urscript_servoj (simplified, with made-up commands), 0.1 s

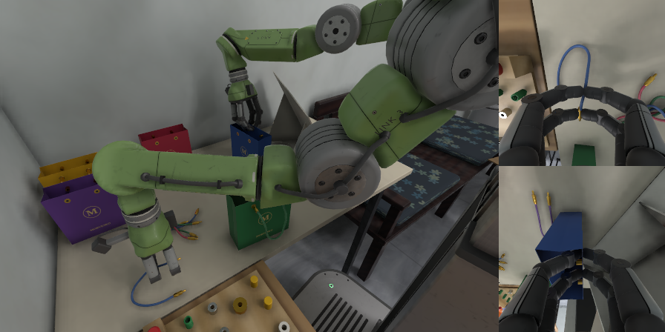R joints -20 29 36 21 140 130 -114, 523 -9 141, -31 1 -95, -4 -100 0, 0, tips 19 -5 146, 18 7 146, -18 6 146, -18 -6 146. L joints 42 -22 42 72 139 115 -93, 316 427 42, -6 2 -100, 97 -22 -6, 0, tips 18 9 131, 18 -5 131, -18 -11 130, -18 7 130. Torso joints 815. Base. Camera -17 477 509, 60 -54 -59, -67 -74 -2
right: servoj([-0.3418, 0.4989, 0.6363, 0.3743, 2.4441, 2.2602, -1.9895])
right: rq_move(255)
right: set_thumb([0.019, -0.005, 0.146])
right: set_index([0.018, 0.007, 0.146])
right: set_middle([-0.018, 0.006, 0.146])
right: set_ring([-0.018, -0.006, 0.146])
left: servoj([0.7342, -0.3817, 0.7308, 1.2548, 2.4286, 2.0022, -1.6221])
left: rq_move(255)
left: set_thumb([0.018, 0.009, 0.131])
left: set_index([0.018, -0.005, 0.131])
left: set_middle([-0.018, -0.011, 0.130])
left: set_ring([-0.018, 0.007, 0.130])
set_torso([0.815])
set_base([0.000, 0.000, 0.0000])

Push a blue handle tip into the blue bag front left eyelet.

right: servoj([-0.3421, 0.5001, 0.6340, 0.3747, 2.4455, 2.2585, -1.9879])
right: set_thumb([0.019, 0.009, 0.138])
right: set_index([0.018, -0.016, 0.134])
right: set_middle([-0.018, -0.014, 0.134])
right: set_ring([-0.018, 0.013, 0.135])
left: servoj([0.6398, -0.4202, 0.8237, 1.3141, 2.3696, 2.1655, -1.5631])
left: set_thumb([0.018, 0.000, 0.126])
left: set_index([0.018, 0.008, 0.123])
left: set_middle([-0.018, 0.000, 0.124])
left: set_ring([-0.018, -0.004, 0.124])
